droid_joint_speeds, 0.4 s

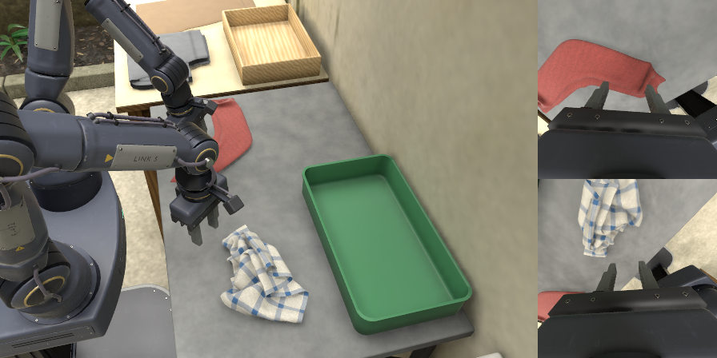R joints -31 15 -13 117 -19 56 77, 363 -139 979, 0 1 -100, -73 -68 -1, 40. L joints 5 19 11 127 -43 35 -2, 379 196 903, 16 -2 -99, -66 -74 -9, 66. Torso joints 504. Base. Camera 356 -705 1714, 16 67 -73, 97 -23 0

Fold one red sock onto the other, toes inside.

[0.24, -0.21, -0.13, -0.04, -0.05, 0.12, -0.48, 0.64, -0.24, 0.34, 0.01, 0.07, -0.21, 0.08, 0.11, 0.37, 0.000, 0.000, 0.000, 0.000]
